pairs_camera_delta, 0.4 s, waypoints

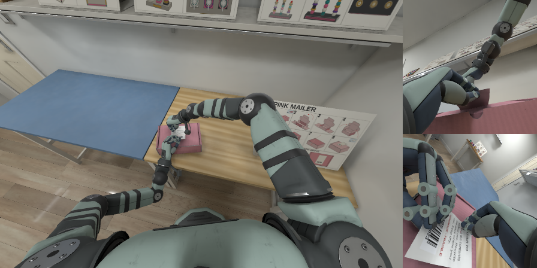R -153 -23 731, -14 53 83, -97 -26 1, 0, tips 11 39 103, 18 40 105, 4 41 104, -10 42 102. L -116 25 674, 55 -57 61, 30 81 49, 0, tips 14 -33 104, 18 -41 105, 3 -44 104, -10 -47 101. Base. Head -6 55. Camera 675, 0 -57 -82

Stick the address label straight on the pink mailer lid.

R: position x=+20 y=+2 z=+8 rotation rx=-0.2 ry=+0.3 rz=-0.1 thumb thumb_x=+3 thumb_y=+13 thumb_z=-6 index index_x=-1 index_y=-9 index_z=-4 middle middle_x=+0 middle_y=-4 middle_z=-1 ring ring_x=+0 ring_y=+0 ring_z=+0 | L: position x=-1 y=-1 z=+2 rotation rx=-0.1 ry=+0.0 rz=+0.0 thumb thumb_x=+3 thumb_y=-11 thumb_z=-4 index index_x=-1 index_y=+10 index_z=-4 middle middle_x=+0 middle_y=+2 middle_z=-1 ring ring_x=+0 ring_y=+0 ring_z=+0
